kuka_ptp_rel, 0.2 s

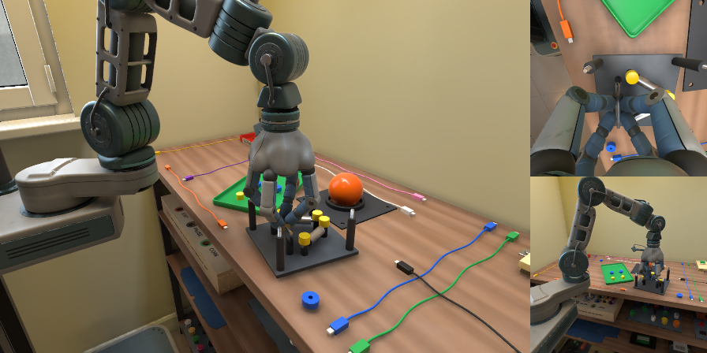R joints 32 27 13 110 0 57 -2, 381 -391 65, 0 0 -100, 53 -85 0, 15, tips 0 -18 153, 15 0 153, 0 16 153, -17 0 153. Torso joints 573. Base. Camera 95 -787 345, 50 78 -38, 83 -55 -3

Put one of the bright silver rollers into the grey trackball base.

PTP_REL {A1 0.03, A2 0.00, A3 0.24, A4 0.09, A5 0.00, A6 -0.33, A7 -0.03}
GRIP(0.0)
SET_ring({ring_x 0.2, ring_y 0.0, ring_z -1.3})
